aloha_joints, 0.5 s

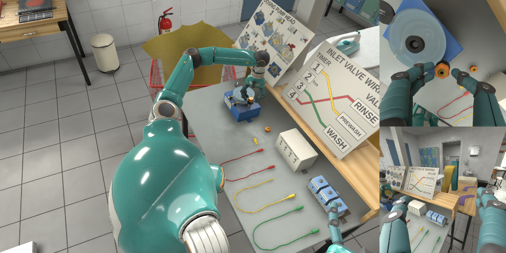R joints 11 64 65 132 99 -66 94, 376 -366 427, 88 47 -7, 48 -88 4, 126, tips 0 -75 146, 12 74 147, -12 74 147. L joints 94 77 -71 85 -82 92 -17, 528 362 141, -1 1 -100, 69 -73 -1, 33, tips 0 26 145, 12 -25 147, -12 -24 146. Torso joints 456. Base. Camera -79 -435 1050, 21 61 -76, 94 -34 -1
[1.635, 1.341, -1.235, 1.485, -1.429, 1.607, -0.293, 0.26, 0.000, 0.026, 0.145, 0.012, -0.025, 0.147, -0.012, -0.024, 0.146, 0.191, 1.109, 1.134, 2.303, 1.724, -1.151, 1.640, 1.00, 0.000, -0.075, 0.146, 0.012, 0.074, 0.147, -0.012, 0.074, 0.147, 0.456, 0.000, 0.000, 0.000]

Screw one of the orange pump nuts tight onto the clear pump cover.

[1.648, 1.339, -1.262, 1.475, -1.421, 1.598, 0.804, 0.26, 0.000, 0.025, 0.145, 0.012, -0.025, 0.146, -0.012, -0.024, 0.146, 0.190, 1.107, 1.131, 2.303, 1.723, -1.150, 1.638, 1.00, 0.000, -0.075, 0.146, 0.012, 0.074, 0.147, -0.012, 0.074, 0.147, 0.457, 0.000, 0.000, 0.000]
